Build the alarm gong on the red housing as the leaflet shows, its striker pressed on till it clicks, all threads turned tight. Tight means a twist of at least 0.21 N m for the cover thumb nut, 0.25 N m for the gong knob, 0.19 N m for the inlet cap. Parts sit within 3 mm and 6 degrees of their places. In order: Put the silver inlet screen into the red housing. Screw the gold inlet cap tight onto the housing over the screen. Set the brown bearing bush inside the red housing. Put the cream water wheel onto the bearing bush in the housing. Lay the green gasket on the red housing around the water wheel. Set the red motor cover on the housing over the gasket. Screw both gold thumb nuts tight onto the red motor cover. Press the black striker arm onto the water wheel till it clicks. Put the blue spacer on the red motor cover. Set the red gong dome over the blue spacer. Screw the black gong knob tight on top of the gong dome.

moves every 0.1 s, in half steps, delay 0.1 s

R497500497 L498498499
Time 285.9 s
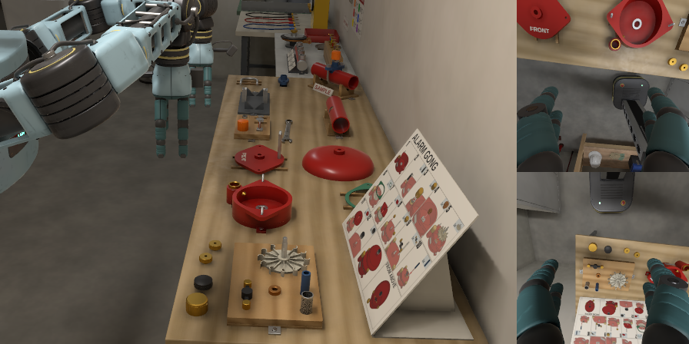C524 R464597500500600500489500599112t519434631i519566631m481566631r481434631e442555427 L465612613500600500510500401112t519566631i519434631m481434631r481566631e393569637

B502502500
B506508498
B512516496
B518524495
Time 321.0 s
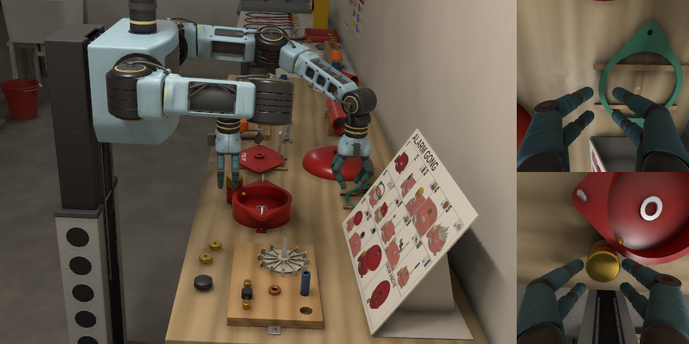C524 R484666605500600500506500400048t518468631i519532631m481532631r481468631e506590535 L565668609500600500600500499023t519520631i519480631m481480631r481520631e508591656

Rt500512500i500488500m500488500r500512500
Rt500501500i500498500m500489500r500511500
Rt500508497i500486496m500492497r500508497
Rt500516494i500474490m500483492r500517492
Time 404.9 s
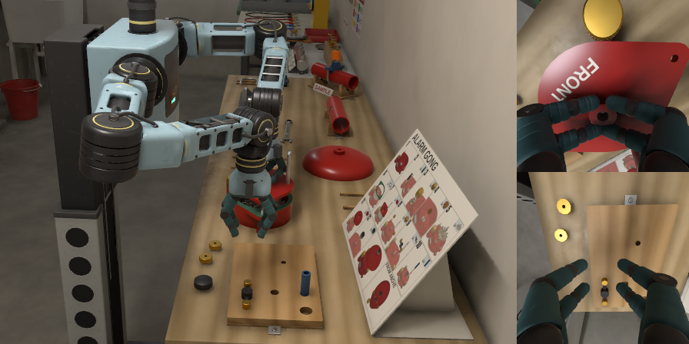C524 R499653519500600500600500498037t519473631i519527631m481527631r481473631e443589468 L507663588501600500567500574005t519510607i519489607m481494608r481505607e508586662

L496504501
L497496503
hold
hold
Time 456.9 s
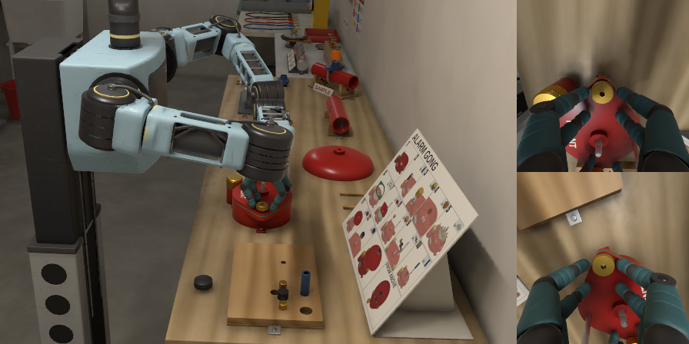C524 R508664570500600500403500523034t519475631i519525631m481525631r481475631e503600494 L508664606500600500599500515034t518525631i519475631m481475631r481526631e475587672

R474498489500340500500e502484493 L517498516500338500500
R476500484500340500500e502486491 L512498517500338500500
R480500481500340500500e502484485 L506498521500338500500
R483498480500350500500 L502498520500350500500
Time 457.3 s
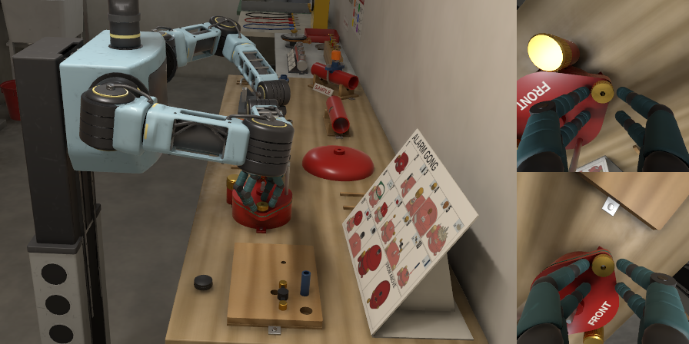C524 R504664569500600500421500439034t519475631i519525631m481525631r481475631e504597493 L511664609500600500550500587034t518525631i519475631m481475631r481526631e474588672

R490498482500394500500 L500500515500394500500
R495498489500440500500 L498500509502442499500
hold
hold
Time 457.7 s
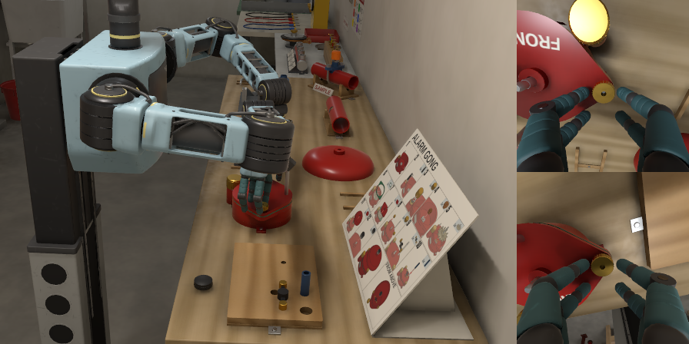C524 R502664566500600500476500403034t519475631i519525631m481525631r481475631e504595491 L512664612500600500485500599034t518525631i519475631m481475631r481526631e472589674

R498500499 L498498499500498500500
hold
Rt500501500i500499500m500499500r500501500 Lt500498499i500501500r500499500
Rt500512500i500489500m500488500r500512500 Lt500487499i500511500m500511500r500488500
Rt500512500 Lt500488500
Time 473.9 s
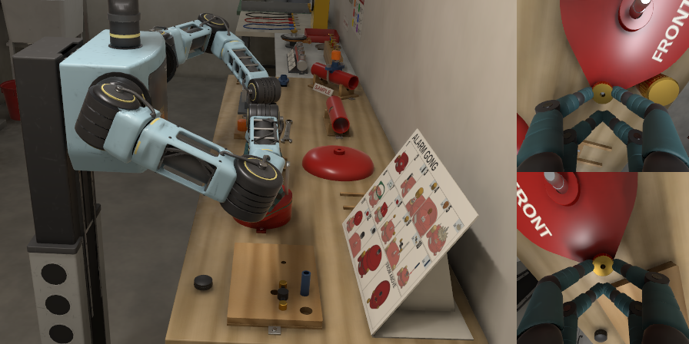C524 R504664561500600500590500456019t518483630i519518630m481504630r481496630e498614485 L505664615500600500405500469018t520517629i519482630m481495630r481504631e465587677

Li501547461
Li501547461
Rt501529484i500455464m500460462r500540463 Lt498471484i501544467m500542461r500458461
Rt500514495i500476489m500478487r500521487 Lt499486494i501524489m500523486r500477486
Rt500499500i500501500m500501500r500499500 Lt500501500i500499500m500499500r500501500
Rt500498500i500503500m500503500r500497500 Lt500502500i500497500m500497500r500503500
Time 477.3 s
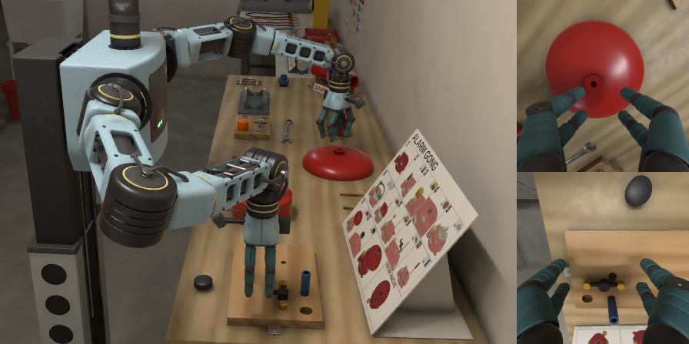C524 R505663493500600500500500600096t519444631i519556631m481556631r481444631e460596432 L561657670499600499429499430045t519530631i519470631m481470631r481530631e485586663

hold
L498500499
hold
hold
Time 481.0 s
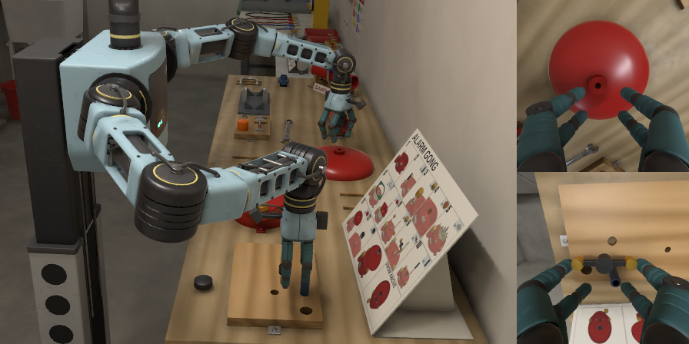C524 R522657493500600500503500600078t519455631i519549631m481535631r481474630e470596437 L562657671500600500429500430045t519530631i519470631m481470631r481530631e486587662

R493354533t500507500i500487500m500502499r500491500
R490384572m500502500
R487422610501498502500t500511500i500482500m500498500r500501500e583474561
R486458640t500515500i500476499m500491499r500509499
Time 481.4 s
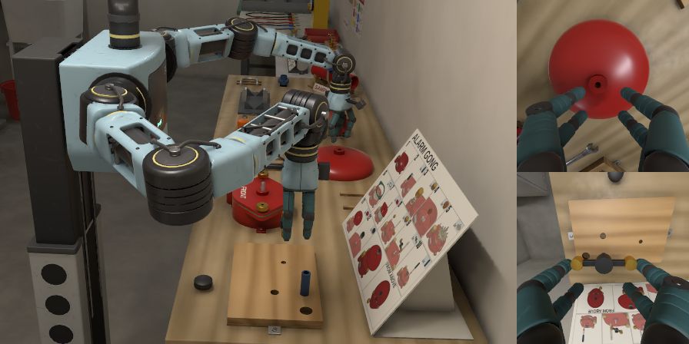C524 R521635500500600500503500600079t519454631i519549631m481537631r481464631e473590438 L561657671500600500429500430045t519530631i519470631m481470631r481530631e486587662

R486480655t500520499i500468497m500483498r500517498
R483494660500498500500t500519499i500471498m500487498r500513498
R482498662t500514500i500476499m500498500r500502500
R480500663t500511500i500481499m500507501r500493501e581496628
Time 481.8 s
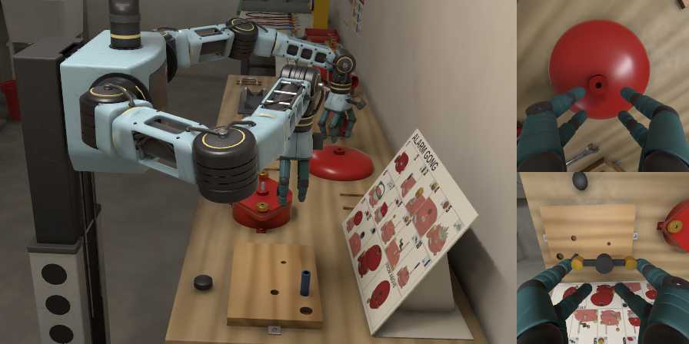C524 R520632524500600499502501600077t519455631i519549631m481523630r481478629e489588452 L562658671500600500429500430045t519530631i519470631m481470631r481530631e486587662

R482500662t500509500i500484500m500511501r500489502e566494637
R482500662t500508500i500486500m500511501r500489501e553490641
R482500660502498499500t500507500i500487500m500509500r500491500
R482498660i500488500m500507500r500493500
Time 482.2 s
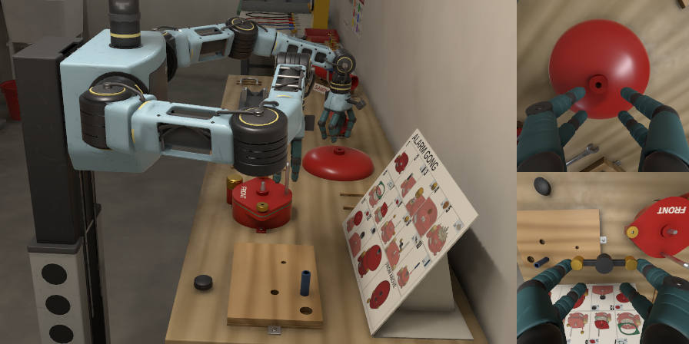C524 R518632550499600499502501600078t519455631i519549631m481534631r481467631e501587474 L562658671500600500429500430045t519530631i519470631m481470631r481530631e486586662

R482500660i500486500m500502500r500498500
R483506658t500512500i500480500m500495500r500505500
R483524639t500517499i500471498m500486498r500514498
R487548608t500522498i500465496m500480497r500520497
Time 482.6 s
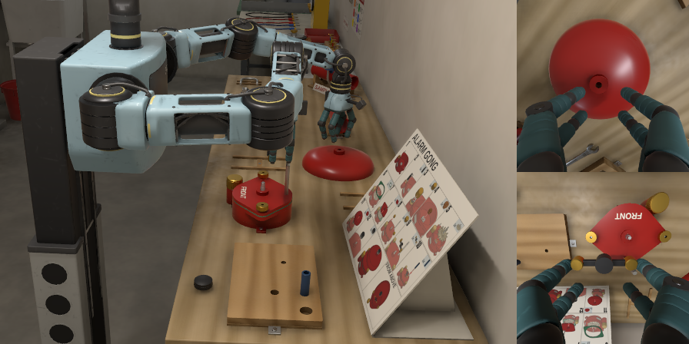C524 R515632576499600498501502600078t519455631i519549631m481535631r481466631e504586498 L562658671500600500429500430045t519530631i519470631m481470631r481530631e486587663

R490570572t500519499i500470497m500488498r500512498e487524567
R495582537t500514500i500476499m500500501r500500501
R498584515t500511500i500480500m500510502r500490502
R499578502504498499500t500509500i500483500m500512502r500487502
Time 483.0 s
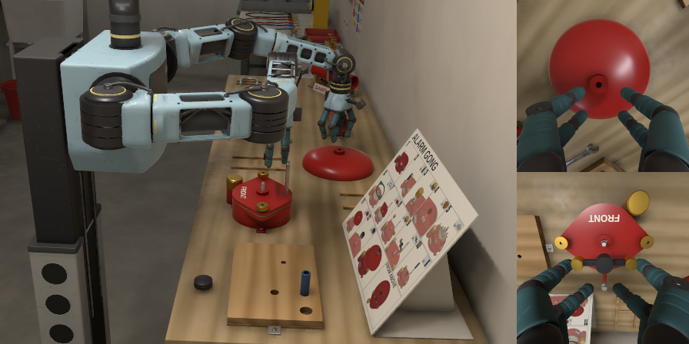C524 R514643588499600499501501600078t519455631i519549631m481523630r481478630e502589512 L562658671500600500429500430045t519530631i519470631m481470631r481530631e486587662

R498562499t500508500i500486500m500511501r500489501
Rt500507500i500487500m500509500r500491500
R498516499i500489500m500507500r500493500
Rt500506500m500505500
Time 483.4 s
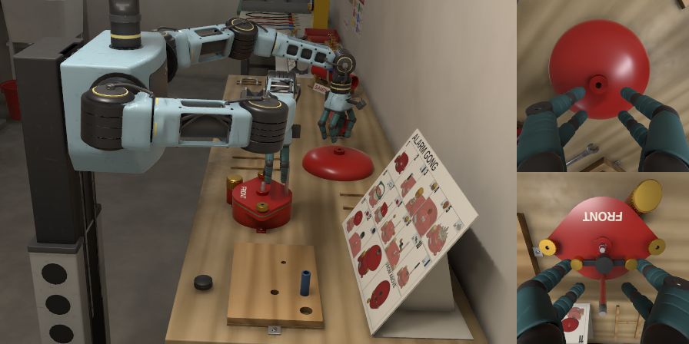C524 R514653588500600500500500600079t519454631i519549631m481535631r481465631e502594512 L562658671500600500429500430045t519530631i519470631m481470631r481530631e486587662

Rt500510500i500483500m500498500r500502500
Rt500514500i500476499m500490499r500510499
Rt500520499i500467497m500481497r500519497
Ri500468497m500483497r500517497
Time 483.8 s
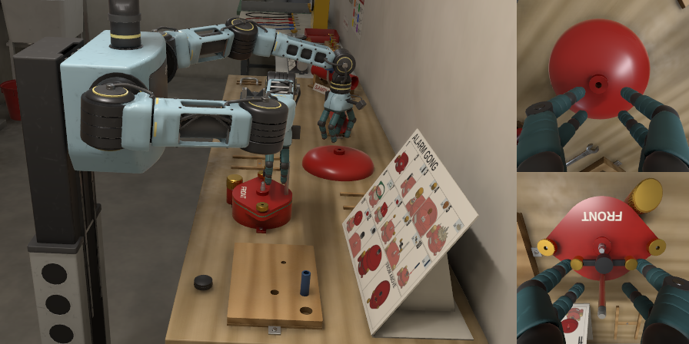C524 R514653588500600500500500600078t519455631i519549630m481532631r481468631e502595512 L562658671500600500429500430045t519530631i519470631m481470631r481530631e486587662

R497498497t500516500i500474499m500495500r500505500
R496498495t500513500i500479500m500507502r500493502
Rt500510500i500483500m500512502r500488502
Rt500509500i500485500m500512501r500488501
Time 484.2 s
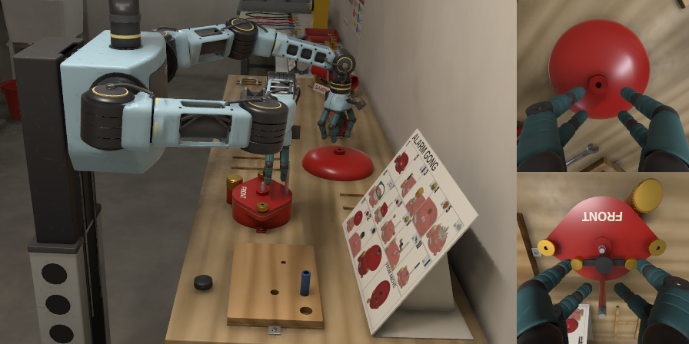C524 R514653588500600500500500600078t519455631i519549631m481526630r481475630e502595512 L562658671500600500429500430045t519530631i519470631m481470631r481530631e486587662

Rt500507500i500487500m500509500r500491500
Ri500488500m500507500r500493500
Rt500506500i500489500m500505500r500495500
Rt500510500i500483500m500499500r500501500
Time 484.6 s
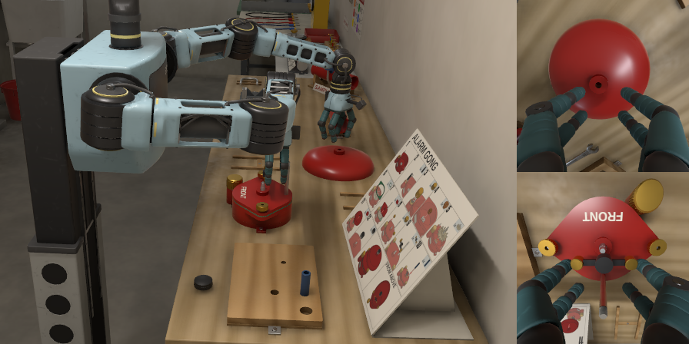C524 R514653588500600500500500600079t519454631i519549630m481536631r481464631e502595512 L562658671500600500429500430045t519530631i519470631m481470631r481530631e486587662

R495500497t500514500i500476500m500491500r500509500
R491502497t500519499i500469498m500483498r500517498
R489506497
R488506495t500516499i500476498m500496499r500504499
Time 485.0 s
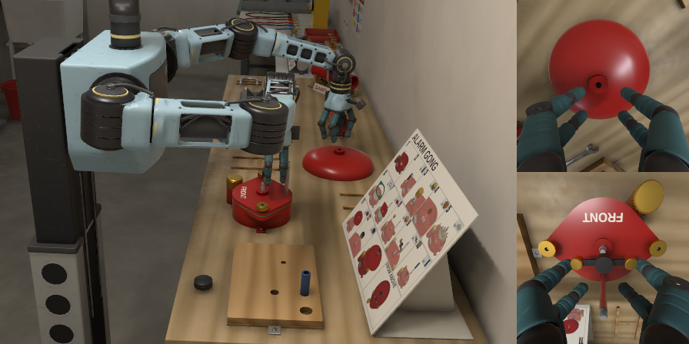C524 R514653588500600500500500600077t519455631i519548631m481527630r481474630e502595512 L562658671500600500429500430045t519530631i519470631m481470631r481530631e486587662

R488508495t500513500i500480500m500506501r500494501
R488508495t500510500i500484500m500511502r500489502
R491510497t500509500i500486500m500511501r500489501
R495510497t500508501i500487501m500509501r500491501
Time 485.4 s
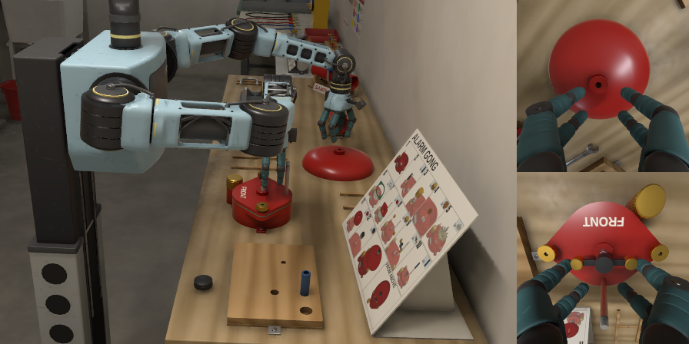C524 R512655588500600500500500600078t519455631i519549631m481530631r481470631e502596512 L562658671500600500429500430045t519530631i519470631m481470631r481530631e486587662

R497510497498500501500t500507500i500488500m500507500r500493500
R497508497
R497508497t500510500i500482500m500497500r500503500
R498508499t500517499i500473498m500487498r500513498
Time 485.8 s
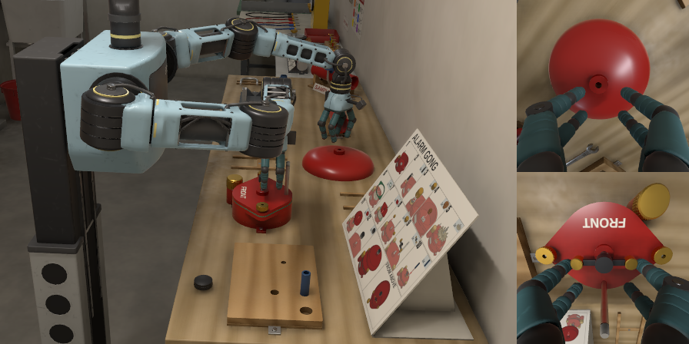C524 R512656588499600499500501600078t519454631i519549631m481538631r481463631e502597512 L562658671500600500429500430045t519530631i519470631m481470631r481530631e486587662

R498510499t500524498i500463495m500476496r500524496
R498510499t500522498i500465496m500482496r500518496
R497510497t500517499i500473498m500496500r500504500
R497510497t500513500i500478499m500509502r500491502
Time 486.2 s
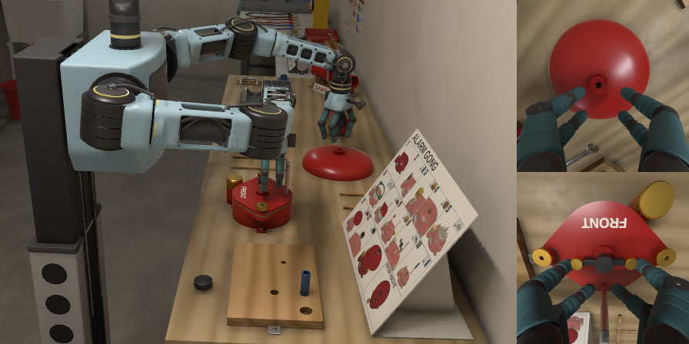C524 R512658588499600499500501600077t519455631i519548631m481518628r481482628e502597512 L562658671500600500429500430045t519530631i519470631m481470631r481530631e486587662

Rt500511500i500482500m500514503r500486503
Rt500509500i500484500m500513502r500487502
Rt500508500i500486500m500511501r500489501
Rt500507500i500488500m500508500r500492500
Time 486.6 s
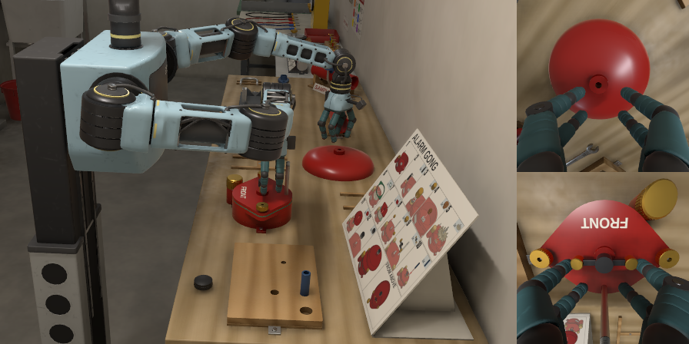C524 R512659588499600499500501600078t519455631i519549630m481531631r481469631e502598512 L562658671500600500429500430045t519530631i519470631m481470631r481530631e486587662

Rt500506500i500489500m500506500r500494500
Rt500507500i500487500m500502500r500498500
Rt500511500i500480500m500495500r500505500
Rt500506500i500490501m500497500r500503500
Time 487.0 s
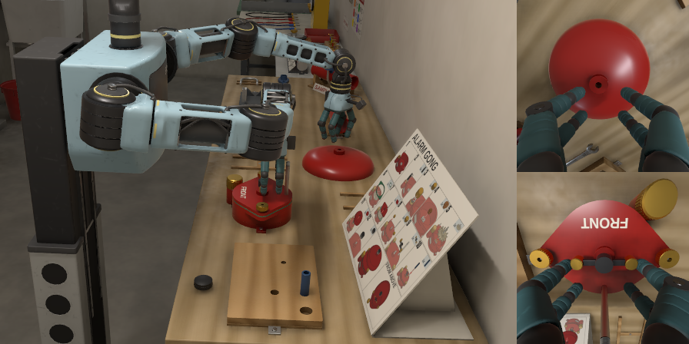C524 R512659588499600499500501600078t519454631i519549630m481537631r481463631e502598512 L562658671500600500429500430045t519530631i519470631m481470631r481530631e486587662

Rt500500501i500501500m500501500r500499500
Rt500498500i500503500m500505500r500495500
Rt500496500i500504500m500507500r500493500
Rt500492500i500507500m500515500r500485500
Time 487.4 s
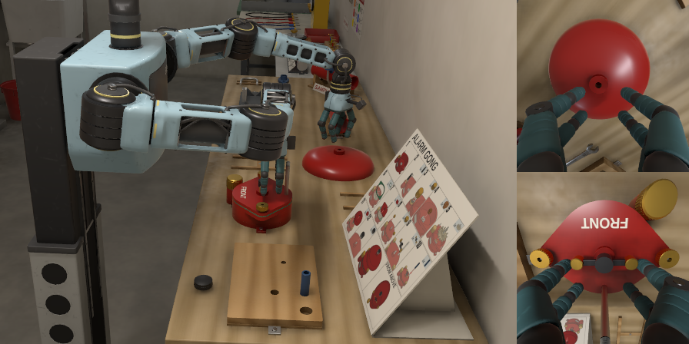C524 R512659588499600499500501600082t519453631i519551630m481537631r481463631e502598512 L562658671500600500429500430045t519530631i519470631m481470631r481530631e486587662

Rt500494500i500505500
Rt500499500i500500501m500509500
Ri500496501
R498494499
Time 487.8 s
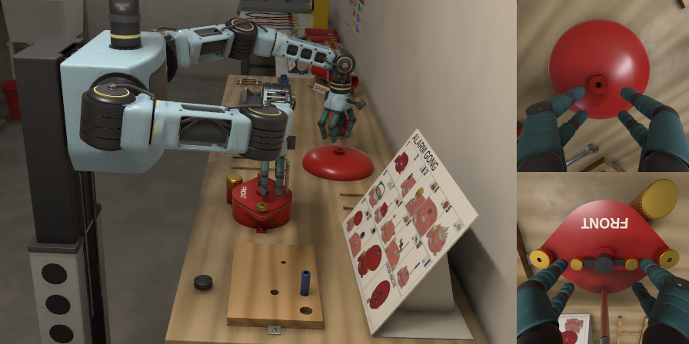C524 R512659588499600499500501600091t519447631i519555631m481550631r481450631e502598512 L562658671500600500429500430045t519530631i519470631m481470631r481530631e486587662

R498488499i500497500
R496480499
R496476499
R496478499
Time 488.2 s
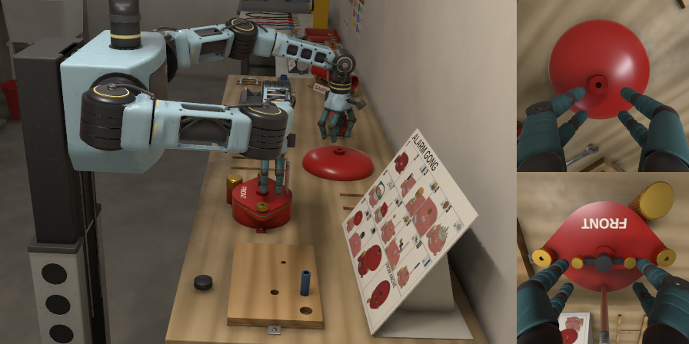C524 R511658588499600499500501600087t519448631i519551631m481551631r481449631e502598512 L562658671500600500429500430045t519530631i519470631m481470631r481530631e486587662

hold
R497492497
hold
hold
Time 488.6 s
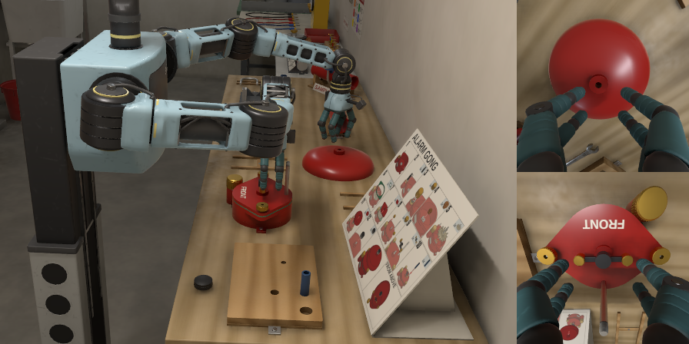C524 R511655588499600499500501600087t519448631i519551631m481551631r481449631e502596512 L562658671500600500429500430045t519530631i519470631m481470631r481530631e486587662

hold
Rt500507500i500494500m500495500r500506500
Rt500513500i500488500m500489500r500512500
Rt500513500i500488500m500489500r500512500
Rt500511500i500488500m500489500r500511500
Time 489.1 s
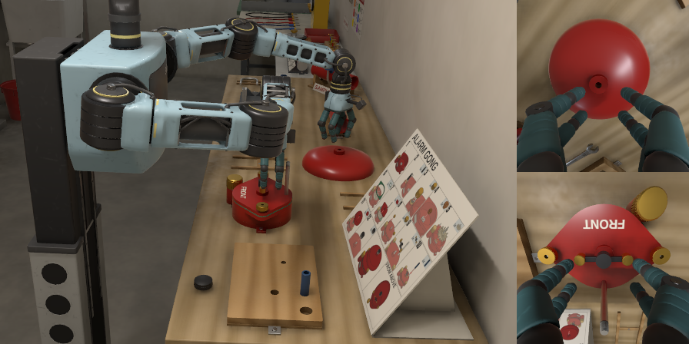C524 R511655588499600499500501600070t519457631i519544631m481544631r481456631e502596512 L562658671500600500429500430045t519530631i519470631m481470631r481530631e486587662

Rt500505500i500495500m500496500r500505500
Rt500503500i500495500m500495500r500504500
Rt500503500i500495500m500495500r500505500
Rt500511499i500484498m500484498r500516498
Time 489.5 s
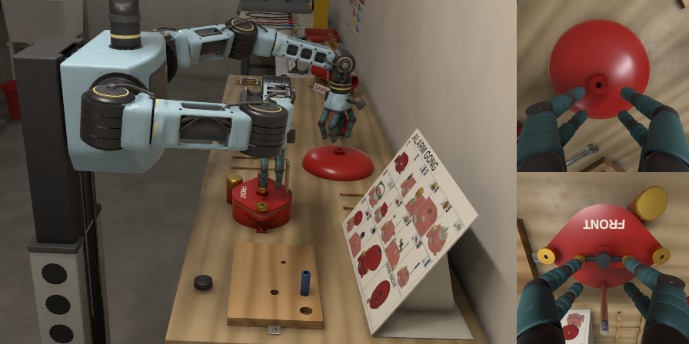C524 R511655588499600499500501600055t519465631i519536631m481537631r481464631e502596512 L562658671500600500429500430045t519530631i519470631m481470631r481530631e486587662

R498500499t500500501i500499500m500498500r500501500
R498502499t500497500m500502500
R498506499
R498510499
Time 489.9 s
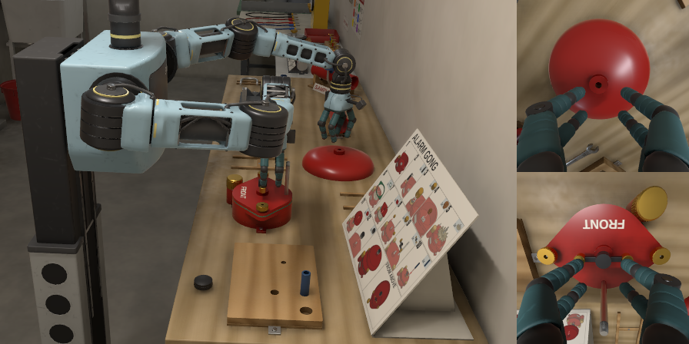C524 R511656588499600499500501600049t519467631i519532631m481532631r481468631e502596512 L562658671500600500429500430045t519530631i519470631m481470631r481530631e486587662

R497512497i500502500
R499514496
R499516496i500503500
R499520498
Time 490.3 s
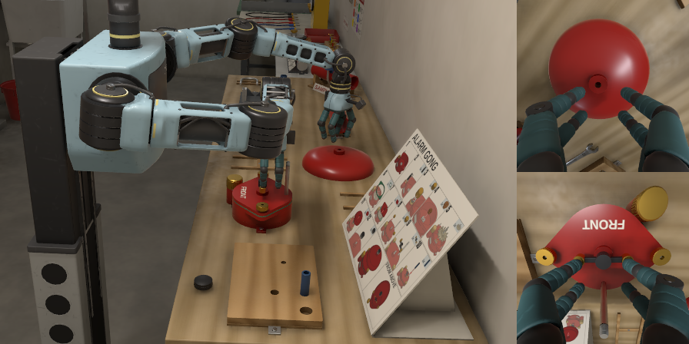C524 R511656588499600500500500600051t519466630i519533630m481534631r481466631e502597512 L561657671500600500429500430045t519530631i519470631m481470631r481530631e486587662

R499520498t500499501i500503501
hold
R499520496
Ri500504502
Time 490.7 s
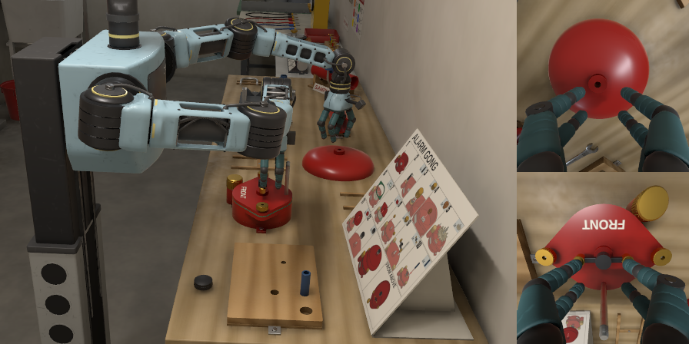C524 R511656588499600500500500600051t518466630i519533630m481534631r481466631e502597512 L561657671500600500429500430045t519530631i519470631m481470631r481530631e486587662

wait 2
R498512499t500495502i500508502m500504500r500496500
R498504499t500494502i500509502
R498492499t500493501m500503500r500497500
R498478499t500493501i500511502
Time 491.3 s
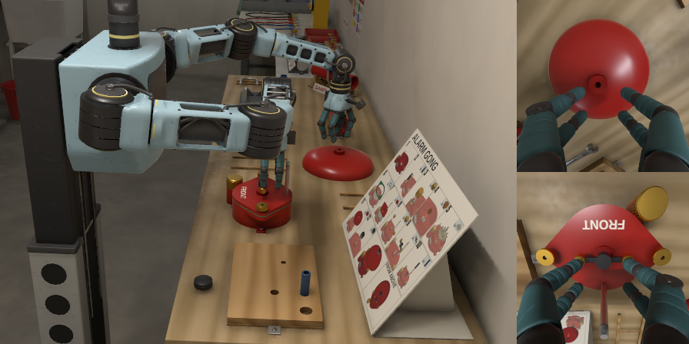C524 R511656588498600499501501600052t518465632i519534631m481537631r481463631e502597512 L561658671500600500429500430045t519530631i519470631m481470631r481530631e487587662

R497450497t500494500i500509501e503470497
R498418494t500501499i500500499
R500390479t500503499i500496499
R504380459499504498500i500495499
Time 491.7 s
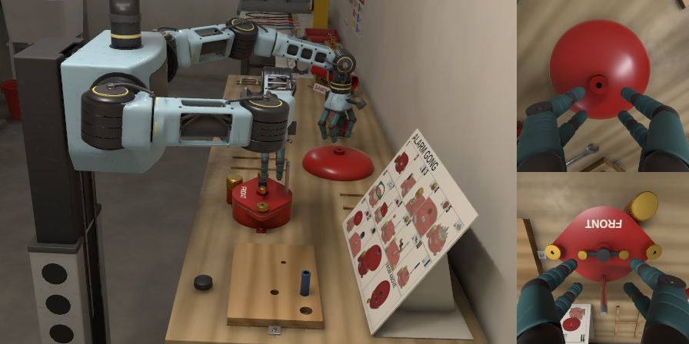C524 R511648588499600500500500600065t518460632i519542632m481537631r481463631e502594512 L562658671500600500429500430045t519530631i519470631m481470631r481530631e486587662

R516400420500510500500
R525434384500514500500e512474394
R533468354500518500500e506488369
R534488342500520500500
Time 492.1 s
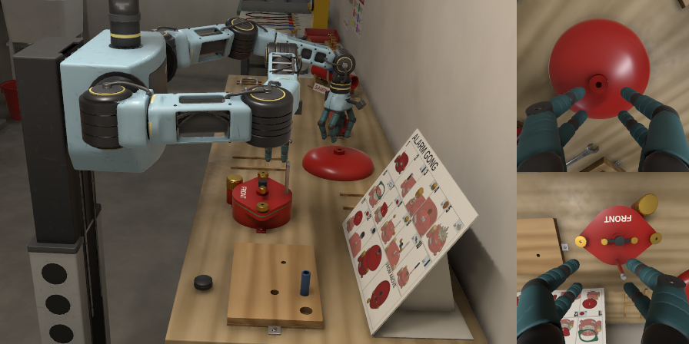C524 R514633576500600500505500600060t518462631i519538631m481537631r481463631e504587502 L562658671500600500429500430045t519530631i519470631m481470631r481530631e486586662

R534496337498520501500
R532500338498520501500
R532506338498520501500
R533514340498520501500
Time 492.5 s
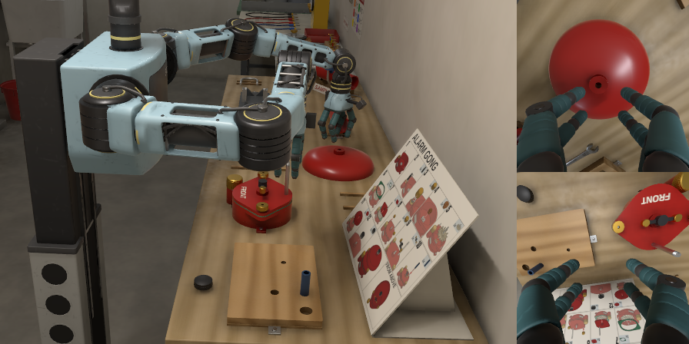C524 R520632550501600501516499599060t518462631i519538631m481537631r481463631e502587479 L562657671500600500429500430045t519530631i519470631m481470631r481530631e486587663

R532534344499520502500e444514383
R531552348499518502500
R531570353498518501500
R530580357498518501500
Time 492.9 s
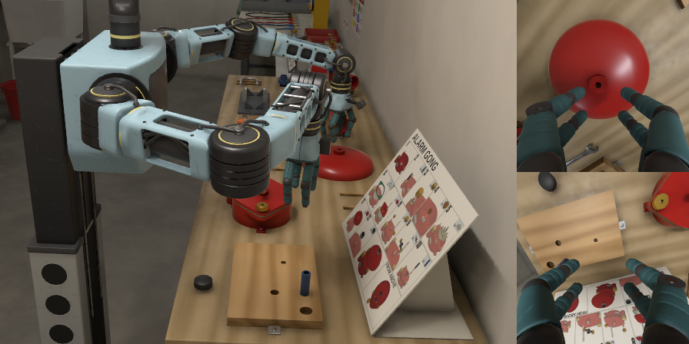C524 R525638526500600501527499596060t518462631i519538631m481537631r481463631e494590459 L561657671500600500429500430045t519530631i519470631m481470631r481530631e486587662

R527584362498518501500
R526582371498516501500
R521570389498514499500
R516554414498510499500
